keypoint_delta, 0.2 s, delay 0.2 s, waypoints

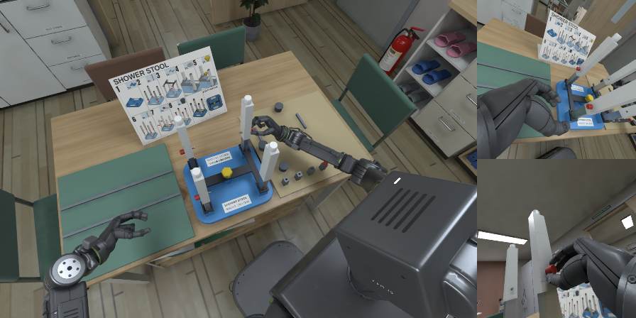R 66 749 524, -94 -1 -33, -20 -76 61, 11, tips 13 27 104, 20 52 105, 5 50 105, -9 36 47, -18 35 43. L -249 685 158, 86 44 26, 44 -39 -81, 36, tips 13 -15 104, 19 -63 106, 5 -64 105, -8 -34 55, -18 -33 50. Base. Camera 1683, 2 88 47, 100 -2 0

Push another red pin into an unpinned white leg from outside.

R500500500501506495498494505t500495500i500505500m500506500r500500500l501499501 L500501501502497496498501503t500501500i500500500r500500500l500500500 B500500500
